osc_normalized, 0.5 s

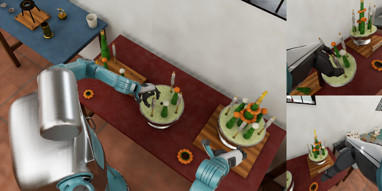R 573 -236 552, 17 55 -82, 96 -29 0, 96, tips 15 -12 123, 21 106 124, 4 106 125. L 449 169 316, 17 -29 -94, -90 -43 -3, 29, tips 21 -15 125, 21 -78 126, 5 -40 64. Camera 165 -466 1533, 18 48 -86, 94 -33 1

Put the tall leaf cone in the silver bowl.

[0.000, 0.000, 0.000, 0.000, 0.000, 0.000, -1.00, 0.000, 0.000, 0.000, 0.000, 0.000, 0.000, 0.000, 0.000, 0.000, -0.129, 0.452, 0.008, 0.001, -0.001, 0.147, 0.41, 0.000, 0.000, 0.000, 0.000, 0.000, 0.000, 0.000, 0.000, 0.000]
